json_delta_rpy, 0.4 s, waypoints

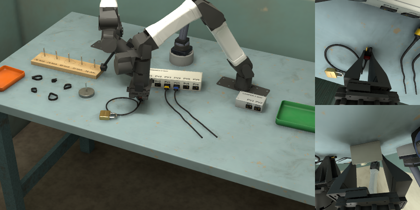R 231 -65 840, -30 73 -61, -93 -37 1, 70. L 339 13 815, 2 -6 -100, -38 92 -6, 17. Camera 1706 857 1885, -72 -41 -57, -50 87 1

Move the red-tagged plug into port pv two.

{"right": {"position": {"x": 3.3, "y": 4.0, "z": -0.5}, "rotation": {"roll": 0.4, "pitch": -0.7, "yaw": 0.3}, "grip": 0.80}, "left": {"position": {"x": -39.7, "y": -12.5, "z": 1.0}, "rotation": {"roll": -0.8, "pitch": 6.3, "yaw": -2.1}, "grip": 0.09}}
